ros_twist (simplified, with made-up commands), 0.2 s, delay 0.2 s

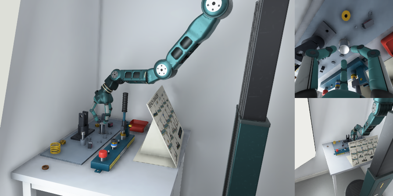R 584 -84 87, 0 0 -100, -97 -26 0, 45, tips 0 -31 152, 26 15 153, -27 15 153. Base. Camera 53 1152 563, 23 -94 -25, -96 -25 8

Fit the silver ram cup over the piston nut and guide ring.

twist: {linear: {x: 0.002, y: 0.000, z: -0.051}, angular: {x: 0.00, y: 0.00, z: 0.00}}
gripper: {position: 0.045}
thumb: {thumb_x: 0.000, thumb_y: 0.000, thumb_z: 0.000}
index: {index_x: 0.000, index_y: 0.000, index_z: 0.000}
middle: {middle_x: 0.000, middle_y: 0.000, middle_z: 0.000}
cmd_vel: {linear: {x: 0.000, y: 0.000}, angular: {z: 0.00}}
